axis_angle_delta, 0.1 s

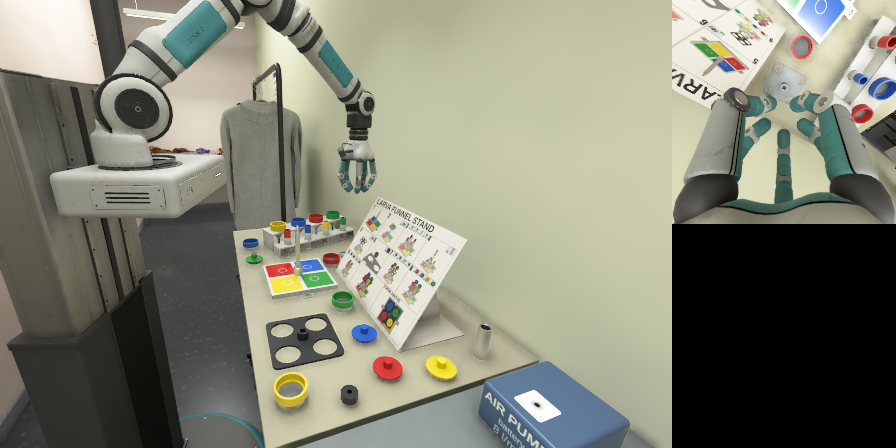R 541 334 264, -1 -1 -100, 0 100 -1, 37, tips 0 -28 146, 24 -8 146, 15 20 146, -15 21 146, -24 -8 146. Base. Camera 406 -648 473, 7 94 -32, 100 -7 2

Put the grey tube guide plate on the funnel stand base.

position: 1.4 2.1 -3.3; rotation: 0.83 -0.55 0.04 0.5; gripper: 3.7; thumb: 0.0 0.2 0.0; index: 0.1 0.0 0.0; middle: 0.1 0.1 0.0; ring: 0.0 0.1 0.0; little: -0.1 0.0 0.0
base: 0.0 0.0 0.0
